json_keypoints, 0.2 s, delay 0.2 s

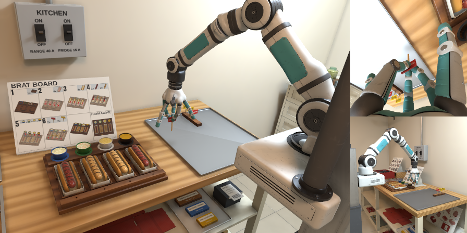R 622 145 140, 0 -1 -100, 100 0 0, 1, tips 0 -6 146, 93 -30 144, 6 7 147, -6 8 147, -95 -31 143. Base. Camera -286 757 688, 74 -51 -44, -53 -84 9
{"arm": {"points": [622.5, 146.2, 260.1, 612.0, 145.1, 140.2, 632.7, 145.1, 140.1], "thumb": [0.0, -5.9, 145.5], "index": [93.0, -30.1, 144.0], "middle": [6.0, 7.4, 147.4], "ring": [-5.9, 7.7, 147.4], "little": [-94.9, -30.6, 143.0]}, "base": [0.0, 0.0, 0.000]}

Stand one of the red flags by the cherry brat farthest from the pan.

{"arm": {"points": [583.7, 238.3, 260.5, 573.4, 237.9, 140.5, 593.4, 238.0, 140.5], "thumb": [0.0, 9.1, 135.5], "index": [91.2, -29.5, 143.9], "middle": [-4.1, -5.8, 136.7], "ring": [4.0, -5.5, 136.8], "little": [-95.1, -30.7, 142.9]}, "base": [0.0, 0.1, 0.000]}
